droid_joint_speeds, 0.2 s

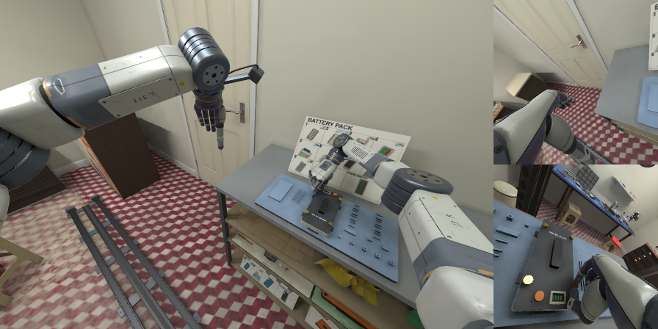R joints 78 47 -83 35 121 -101 -118, 572 -440 42, -1 4 -100, -29 96 4, 3, tips 17 33 107, 18 57 108, 6 45 63, -10 43 56, -22 41 51. L joints 112 11 -83 81 -105 92 -110, 590 -39 341, 0 0 -100, -100 0 0, 96, tips 15 12 123, 21 -106 124, 4 -106 125, -13 -107 122, -28 -104 102. Torso joints 678. Base. Camera 136 -19 556, 79 -18 -58, -23 -97 0

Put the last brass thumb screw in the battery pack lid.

[-0.08, 0.35, 0.06, 0.61, 0.08, 0.57, 0.78, 1.00, 0.000, 0.000, 0.000, 0.000, 0.000, 0.000, 0.000, 0.000, 0.000, 0.000, 0.000, 0.000, 0.000, 0.000, 0.000, -0.01, 0.01, 0.00, 0.00, 0.00, -0.01, -0.01, 0.00, 0.000, 0.000, 0.000, 0.000, 0.000, 0.000, 0.000, 0.000, 0.000, 0.000, 0.000, 0.000, 0.000, 0.000, 0.000, 0.000, 0.000, 0.000, 0.00]
